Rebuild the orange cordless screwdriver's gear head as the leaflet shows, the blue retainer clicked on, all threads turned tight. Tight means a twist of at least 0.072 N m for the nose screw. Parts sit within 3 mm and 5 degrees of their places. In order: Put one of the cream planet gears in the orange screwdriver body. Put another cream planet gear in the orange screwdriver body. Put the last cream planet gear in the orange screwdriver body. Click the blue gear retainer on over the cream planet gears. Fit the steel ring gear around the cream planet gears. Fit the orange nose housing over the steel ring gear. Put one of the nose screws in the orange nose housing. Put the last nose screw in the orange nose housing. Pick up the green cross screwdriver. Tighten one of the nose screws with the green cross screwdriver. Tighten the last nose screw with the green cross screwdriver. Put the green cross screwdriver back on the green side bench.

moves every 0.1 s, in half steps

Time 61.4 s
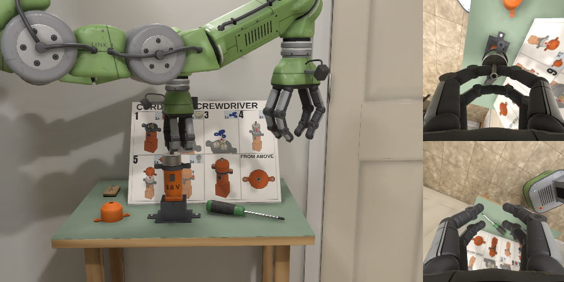C512 R540539461500600500411500455033t518476647i518524647m482524647r482476647e473499429 L478560505500600495470505595004t519511630i518491630m482495629r482505629e405503483

Lt500496498i500508496m500506497r500494497
L496496499t500501500i500500501m500500501r500500501
Lt500501500i500499500m500499500r500501500
L496490499t500502499i500498499m500499499r500501499
L496480499t500502499i500498499m500498499r500502499
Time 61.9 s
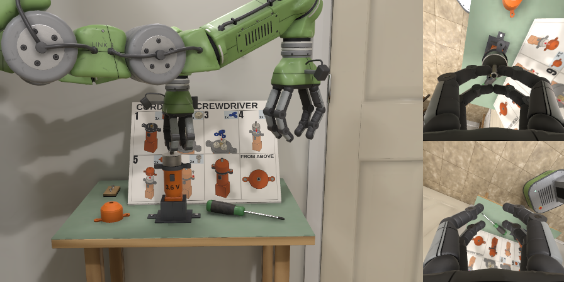C512 R540539461500600500411500455033t518476647i518524647m482524647r482476647e473499429 L478559505500600495470505595008t519513631i518489631m482493630r482507630e405503483

L494462499t500505500i500495500m500493500r500507500
L486452500t500502500i500498500m500495500r500505500
L456472499t500506500i500493500m500491501r500509501
L422500495t500510500i500489500m500487501r500513501
L402524494502498500500t500514501i500485500m500483501r500517501
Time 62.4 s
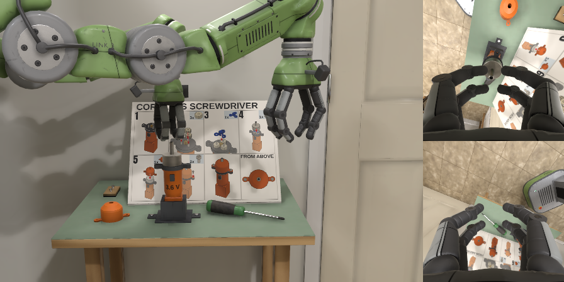C512 R540540461500600500411500455033t518476647i518524647m482524647r482476647e473499429 L470553505500600495470505595024t519521631i518481631m482482630r482517630e398507482

L402532494t500515506i500483506m500482506r500519506
L404538492502496502500i500487507m500486507r500514507
L406542494i500492505m500492505
L412548495502498502500
L418558494502498502500
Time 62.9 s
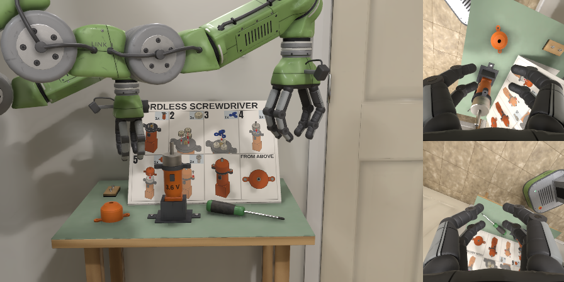C512 R540539461500600500411500455033t518476647i518524647m482524647r482476647e473499429 L446563503500600497468503595057t519536637i518464637m482464637r482537637e377521477

L432570495502498502500
L446580495502496500500t500501501
L466572496502496500500
L482558499
L492538499502498500500
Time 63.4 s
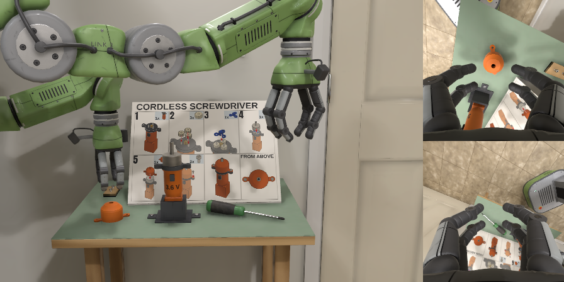C512 R540539461500600500411500455033t518476647i518524647m482524647r482476647e473499430 L434580503500600499465501594058t519537638i518463637m482463637r482537637e365530472

L494524499
L496512499
hold
L498500500
hold
hold
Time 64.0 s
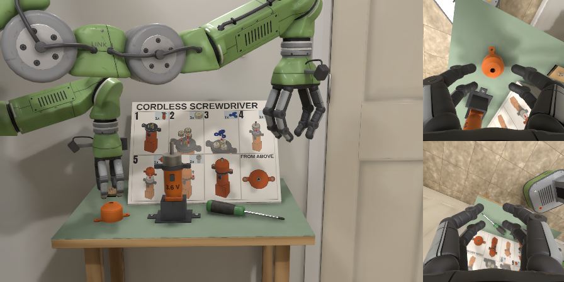C512 R540539461500600500411500455033t518476647i518524647m482524647r482476647e473499430 L434584502500600499465501594058t519537638i518463637m482463637r482537637e364531472

hold
hold
L498500500
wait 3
L500512498502508498500
L502528498502514498500
L500546498
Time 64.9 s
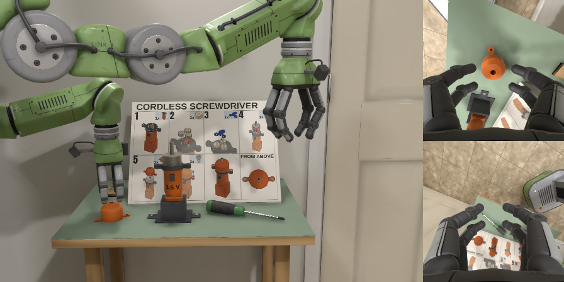C512 R540539461500600500411500455033t518476647i518524647m482524647r482476647e473499430 L435588502500600500470500596058t519537638i518463637m482463637r482537637e364532472

L500554498500504500500
L498552498
L498538500t500498497i500502496m500502496r500498496
L496522499t500491493i500508493m500508493r500492493
L496512499t500488494i500512494m500512494r500488494
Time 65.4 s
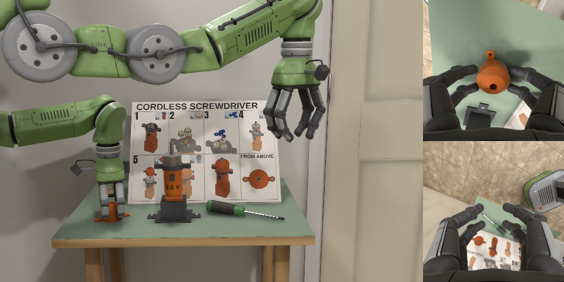C512 R540539461500600500411500455033t518476647i518524647m482524647r482476647e473499430 L435599502500600500471500596046t519531633i518469632m482469632r482531632e364534472

Li500511497m500511497r500489497
Lt500498500i500503499m500502499r500494499
Lt500504503i500506497m500506497r500495497
L498500500t500499502i500512495m500512495r500488495
Lt500493499i500517492m500517493r500483492
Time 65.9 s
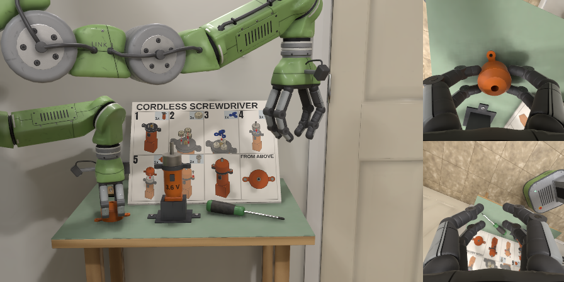C512 R540539461500600500411500455033t518476647i518524647m482524647r482476647e473499430 L435599502500600500471500596040t519529634i518474630m482474630r482529631e364534472

Lt500491498i500515494m500514494
hold
hold
Lt499492497
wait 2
L498488500
L498472500
L498450500500504498500
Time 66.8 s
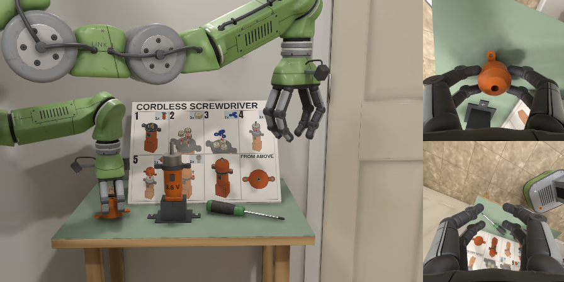C512 R540539461500600500411500455033t518476647i518524647m482524647r482476647e473499430 L435596502500600500471500596040t518529635i518473631m482474630r482529631e364534472

L496430499500508500500
L498406500500514500500
L498388500500518500500
L498378500500520500500t500491495m500514495
L502378498500520500500
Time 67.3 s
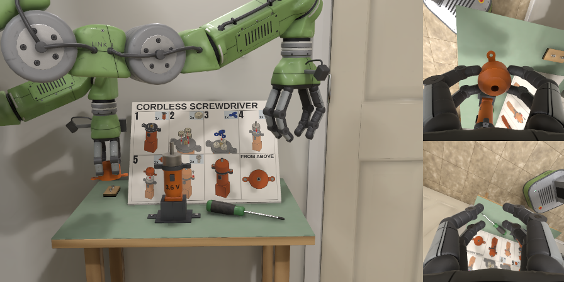C512 R540539461500600500411500455033t518476647i518524647m482524647r482476647e473499430 L435569502501600501485500599040t518529634i518473630m482474630r482529631e365528472

L518382499500520500500
L538390500500520500500
L568412503502522500500
L593440503502522500500
L611466502500520500500i500514495
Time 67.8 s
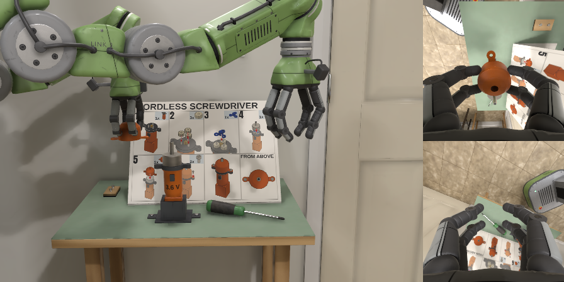C512 R540539461500600500411500455033t518476647i518524647m482524647r482476647e473499430 L451547503501600501504499600040t519529634i518473631m482474631r482529631e380513476

L615484503500518500500
L609498504500516498500
L591510501501512496500
L553528501
L518540499
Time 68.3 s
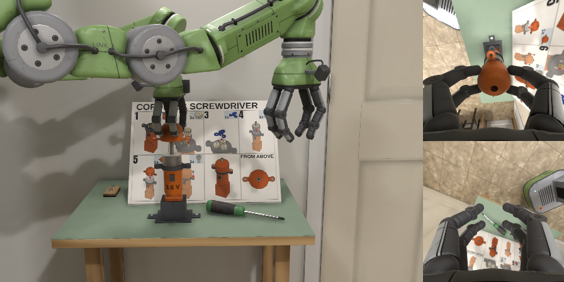C512 R540539461500600500411500455033t518476647i518524647m482524647r482476647e473499429 L474550503500600501514499599040t519529634i518473631m482473631r482529631e401505480

L498538500
L496526499
R496498499 L496514499
L498506500
hold
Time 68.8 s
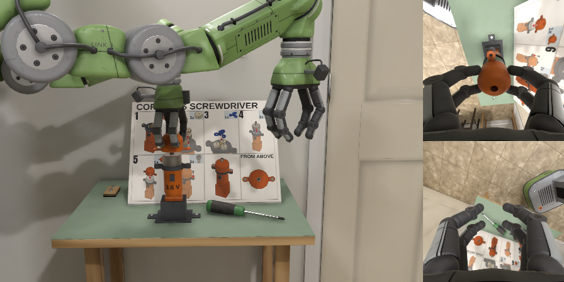C512 R540539461500600500411500455033t518476647i518524647m482524647r482476647e473499429 L474556503502600501514499599040t519529634i518473631m482473631r482529631e400508480

hold
hold
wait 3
L496500499
L496504501498500502500
L496518501t500491496i500514496m500513496r500483494
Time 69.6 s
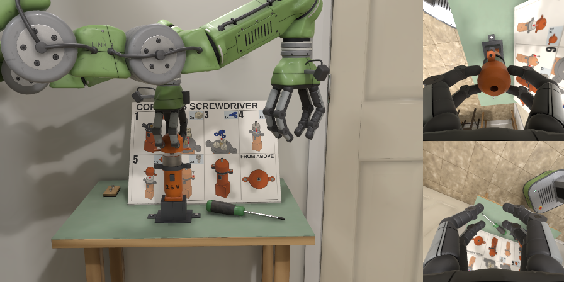C512 R540539461500600500411500455033t518476647i518524647m482524647r482476647e473499429 L474556503501600500514499599040t519529634i518473631m482473631r482529631e400508480

L496530501
L496532499
L496526499500500498500
L498518500i500515494m500514494
L496514499
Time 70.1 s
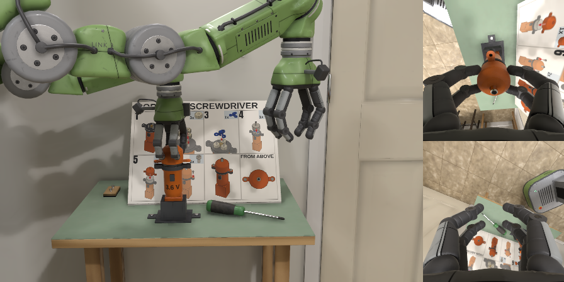C512 R540539461500600500411500455033t518476647i518524647m482524647r482476647e473499429 L474564504501600500514500599040t519528633i518473632m482473631r482528631e399510480

L496506499
L496504499
hold
hold
Lt500492495i500511496m500511496r500487495
Lt500498499i500504499m500504499r500495499
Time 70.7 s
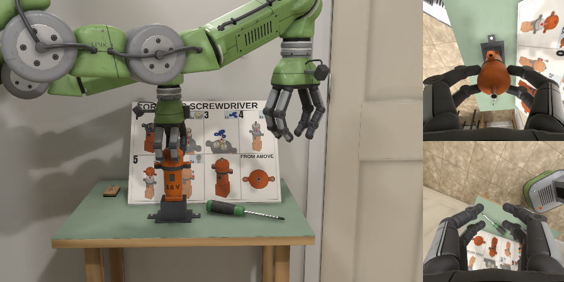C512 R540539461500600500411500455033t518476647i518524647m482524647r482476647e473499429 L474565504502600500514500599040t519529633i518473632m482473631r482528631e399510480

Lt500501500i500499500m500499500r500501500
Lt500502500
Lt500502500i500498500m500498500r500502500
Lt500503500i500497500m500497500r500502500
Lt500504501i500495500m500495500r500505501
Lm500496500
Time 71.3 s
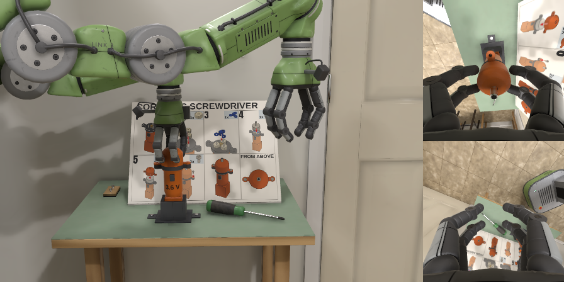C512 R540539461500600500411500455033t518476647i518524647m482524647r482476647e473499429 L474565504502600500514500599049t519533634i518468632m482469631r482533632e399511480

L496496499i500496503m500496503r500503503
L496490499t500502501i500496504m500496504r500503503
L498480500t499499499i500503498m500503498r500496498
L498462500t499490497i500511497m500510497r500490497
L494446501t500487497i500512497m500512497r500488497
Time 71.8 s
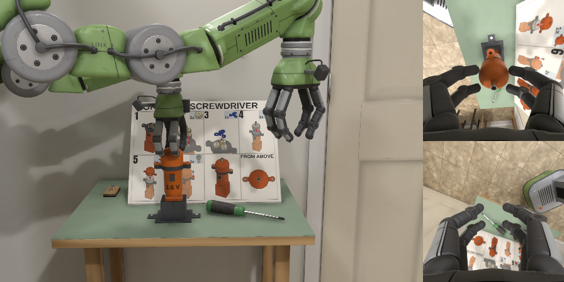C512 R540539461500600500411500455033t518476647i518524647m482524647r482476647e473499429 L474560504502600500514500599041t518528632i518472632m482472631r482529632e399509480

L470452507i500510499m500510499r500490499
L446472517t500495499
L422506528500494502500t500495499i500506499m500506499r500494499
L409534536500486502500t500498499i500502499m500502499r500498499
L403550537500474502500t500496498i500506497m500506497r500494497
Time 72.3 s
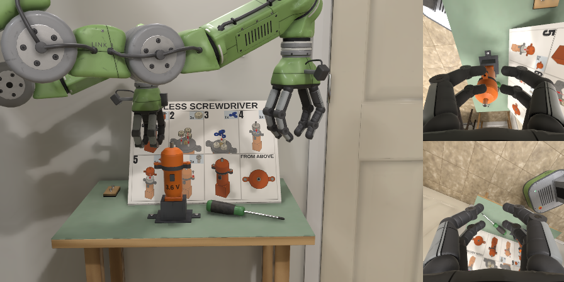C512 R540539461500600500411500455033t518476647i518524647m482524647r482476647e473499429 L457559510502600500507500600022t519519630i518481630m482481630r482519630e389515481

L403554535500464502500t500499500i500501500m500501500r500498500
L407554537500460502500t500500499i500504499m500504499r500496499
L408554539500460502500t500496498i500509497m500509497r500491497
L413554548500458502500t500499500i500501500m500501500r500499500
L419554558500458502500t500501502i500496502m500496502r500504502
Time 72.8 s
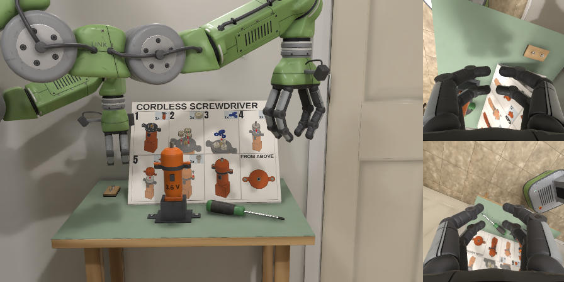C512 R540539461500600500411500455033t518476647i518524647m482524647r482476647e473499429 L434573521501600500471500596014t519516629i518487628m482487628r482513628e371527480

L432554570500460502500t500502502
L442554578500460500500
L454556580502460500500
L464556573502458500500
L473552552502460500500
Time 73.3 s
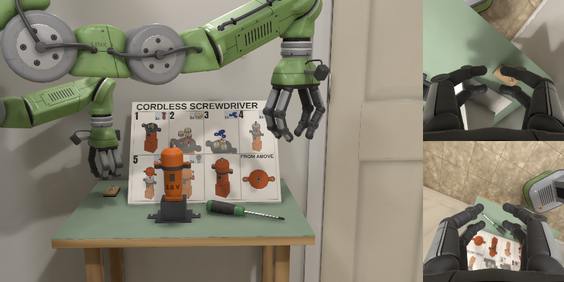C512 R540539461500600500411500455033t518476647i518524647m482524647r482476647e473499429 L422588540500600499438501579020t519518630i518482630m482482630r482518630e366530486

L483544532502462500500
L491532515502470500500
L495520505502478500500
L498510502
L498506500
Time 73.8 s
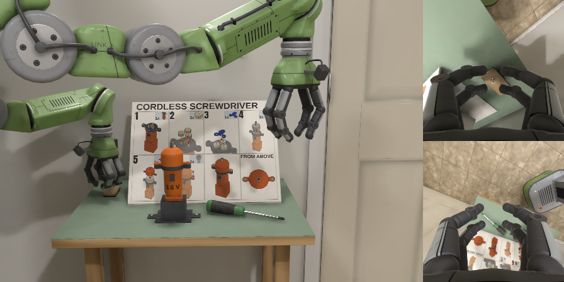C512 R540539461500600500411500455033t518476647i518524647m482524647r482476647e473499429 L420595543500600500424499565020t519518630i518482630m482482630r482518630e366531488

L498502500500500500500
hold
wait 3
L498504500
L498510500498500498500
L498514500
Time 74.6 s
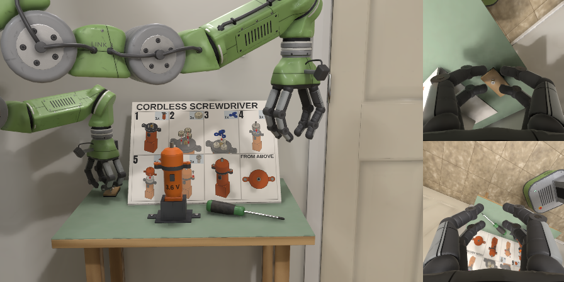C512 R540539461500600500411500455033t518476647i518524647m482524647r482476647e473499429 L420596543500600500424500565020t519518630i518482630m482482630r482518630e366531488

L498514500t500496500i500503500m500502500r500497500
L498508500t500494500i500505500m500505500r500495500
L498504500
Lt500496500i500505500m500505500r500495500
Li500505500m500505500r500495500
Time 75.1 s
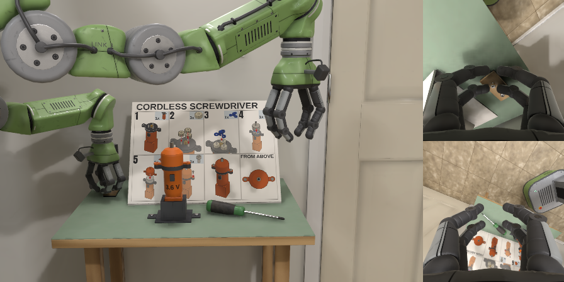C512 R540539461500600500411500455033t518476647i518524647m482524647r482476647e473499429 L420599543500600499424501565009t519512631i518487630m482487630r482513630e366531488

Lt500497500i500505500m500505500r500495500
Lt500497500i500505500m500505500r500495500
Lt500496500i500505500m500502500r500498500
Lt500496500i500505500m500500499r500500499
Lt500498500i500501500m500501499r500499499
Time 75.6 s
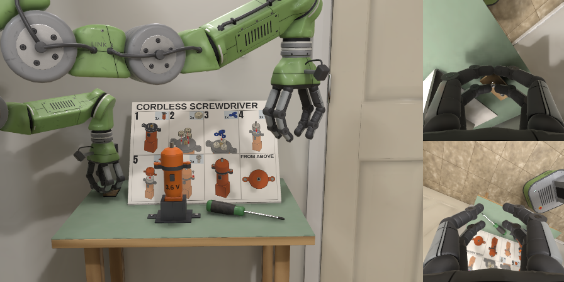C512 R540539461500600500411500455033t518476647i518524647m482524647r482476647e473499429 L420598544500600500424501565000t519507631i518494631m482490631r482510631e366531488

Lt500500499i500503498m500505498r500496498
Lt500500498
hold
Lm500504498r500495498
hold
hold
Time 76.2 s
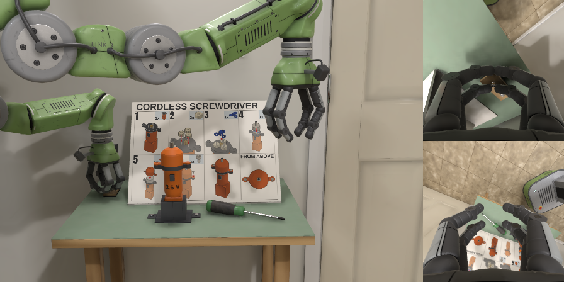C512 R540539461500600500411500455033t518476647i518524647m482524647r482476647e473499429 L420599544500600500424501565000t519508630i518495630m482490631r482510631e366531488

L498494500
L498488500
L498478498
L497470491
L496464473500506500500
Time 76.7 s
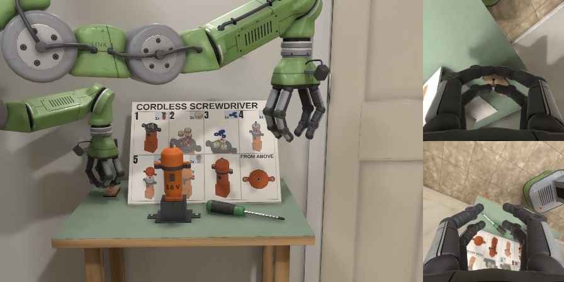C512 R540539461500600500411500455033t518476647i518524647m482524647r482476647e473499429 L420594542500600500424501565000t519508630i518495630m482490631r482510631e366531488

L502460452500514500500
L521452437500522500500
L540444432500530500500
L556440434500534500500
L565440440498534502500
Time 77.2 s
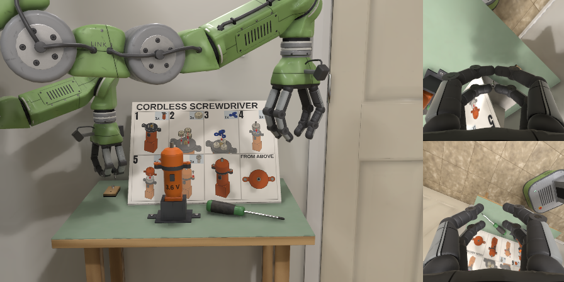C512 R540539461500600500411500455033t518476647i518524647m482524647r482476647e473499429 L429580526501600500441500581000t519508630i518495630m482490631r482510631e366530481

L568438444498534502500
L568438444498534500500
L568436446500534498500
L566438446500534500500
L566442446498534500500
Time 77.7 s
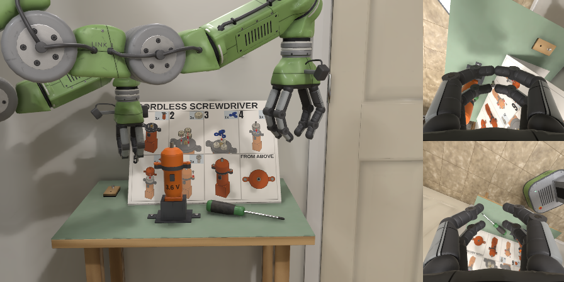C512 R540539461500600500411500455033t518476647i518524647m482524647r482476647e473499429 L448565512500600500469500595000t519508630i518495630m482490631r482510631e379523481

L566448446498534500500
L554468456500534500500
L540490466500532500500
L521508481498526498500
L508512491498518498500
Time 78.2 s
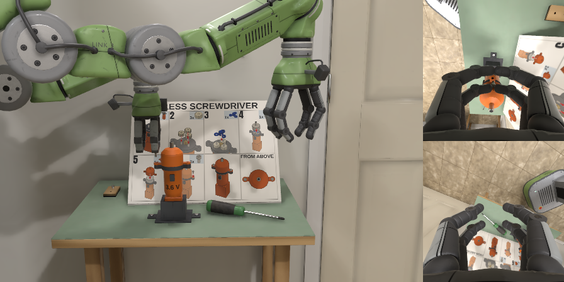C512 R540539461500600500411500455033t518476647i518524647m482524647r482476647e473499430 L459561504500600499495501600000t519508630i518495630m482490631r482510631e389516479

L498510498
hold
hold
hold
L498500500500502500500
hold
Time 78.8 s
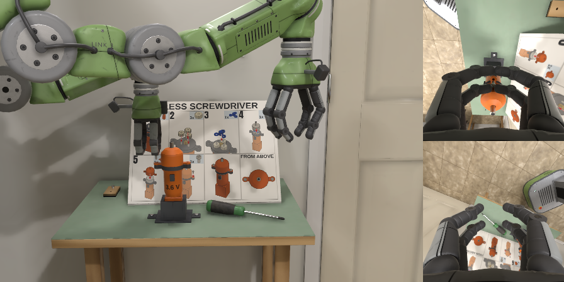C512 R540539461500600500411500455033t518476647i518524647m482524647r482476647e473499429 L459562503500600499498501600000t519508630i518495630m482490631r482510631e389517479

hold
L496498499
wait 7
L498502500
L498506500502498498500
L498508500
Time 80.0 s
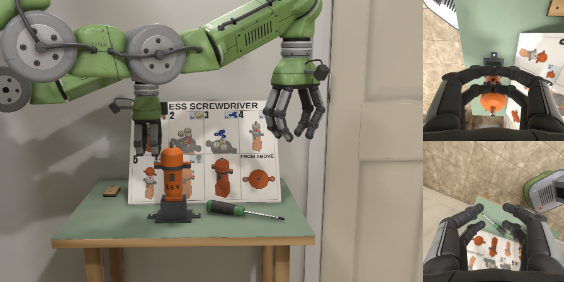C512 R540539461500600500411500455033t518476647i518524647m482524647r482476647e473499429 L460562503500600500498500600000t519508630i518495630m482490631r482510631e388517479

L498508500
L498506500
L498506502
hold
L496500499
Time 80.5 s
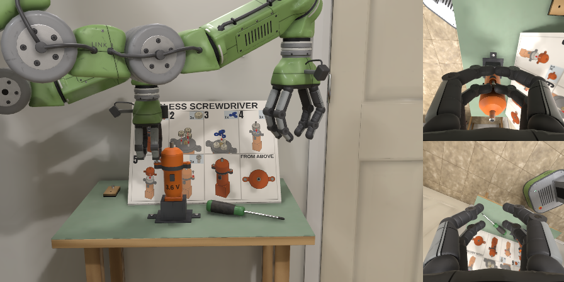C512 R540539461500600500411500455033t518476647i518524647m482524647r482476647e473499429 L460564504500600500497500600000t519508630i518495630m482490631r482510631e388518478

hold
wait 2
L498500500
L498502500
hold
L496502499
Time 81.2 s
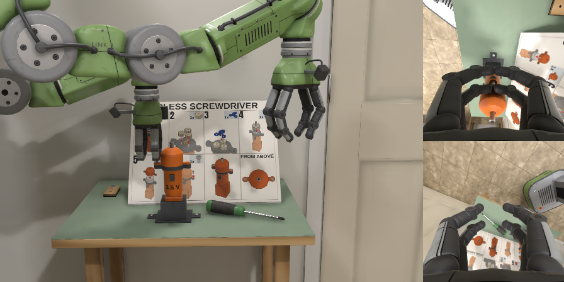C512 R540539461500600500411500455033t518476647i518524647m482524647r482476647e473499429 L460565504500600500497500600000t519508630i518495630m482490631r482510631e388518478

L496502499
hold
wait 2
Li500501499r500497498
Lt500502500i500497500m500500499r500500499
Lt500506500i500492500m500496499r500504499
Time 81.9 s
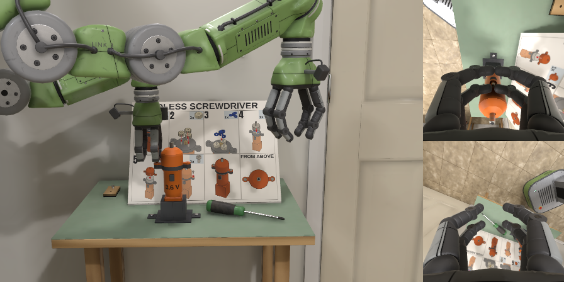C512 R540539461500600500411500455033t518476647i518524647m482524647r482476647e473499429 L460565504500600500497500600000t519509630i518493630m482490631r482510631e388519478

Lt500506501i500492501m500495500r500505500
Lm500496500
Li500497500
Lr500501500
hold
L498496500t500503500i500497500m500497500r500503500
L498488500
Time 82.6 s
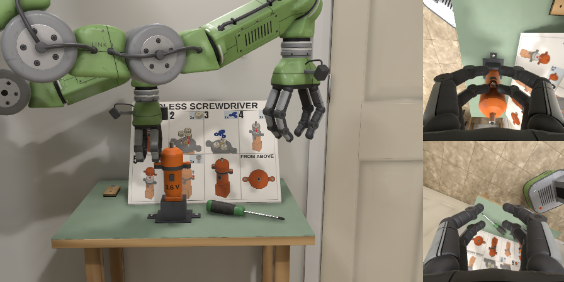C512 R540539461500600500411500455033t518476647i518524647m482524647r482476647e473499429 L460565504500600500497500600014t519515631i518485630m482485631r482515631e388518478

L491476503
L482466509
L463474526i500499500m500499500r500501500
L440496547
L419520562
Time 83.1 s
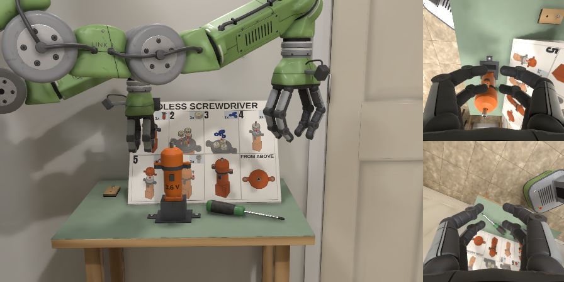C512 R540539461500600500411500455033t518476647i518524647m482524647r482476647e473499429 L453561509501600500497500600019t519517631i518483631m482483631r482518631e384518480

L414528567
L416532567
L418536567
L423544570500504502500
L433550574500510502500
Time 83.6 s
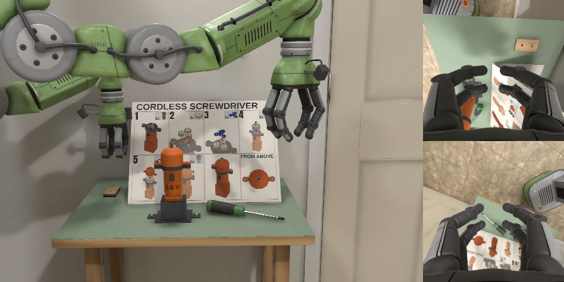C512 R540539461500600500411500455033t518476647i518524647m482524647r482476647e473499429 L432570527501600500498500600019t519517631i518482631m482482631r482518631e371525483

L444558578502516500500
L457564578502520500500
L465568577502524500500
L471566574502526500500
L477558565502526498500
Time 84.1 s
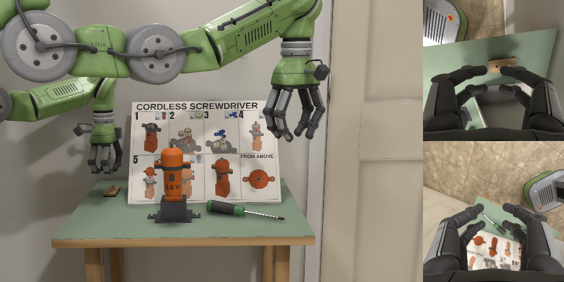C512 R540539461500600500411500455033t518476647i518524647m482524647r482476647e473499429 L421587547499600499517501599019t519517631i518482631m482482631r482518631e368526491

L484546550502526498500
L488532535502524498500
L492518523502518498500
L496508513502510498500
L497504506
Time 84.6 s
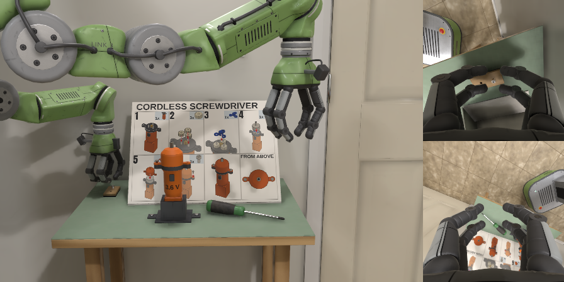C512 R540539461500600500411500455033t518476647i518524647m482524647r482476647e473499429 L419595556500600500534500594019t519517631i518482631m482482631r482518631e369525497

L498502502
hold
hold
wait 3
L501504496500500502500
L503510496
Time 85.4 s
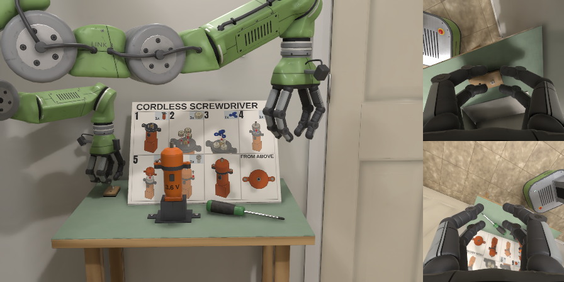C512 R540539461500600500411500455033t518476647i518524647m482524647r482476647e473499429 L419596556500600500534500594019t519517631i518482631m482482631r482518631e370525497

L501512496
L498512498t500497500i500503500m500503500r500497500
L498510498t500494500i500505500m500505500r500495500
L498504500i500505500m500505500r500495500
Lt500496500i500505500m500505500r500494500
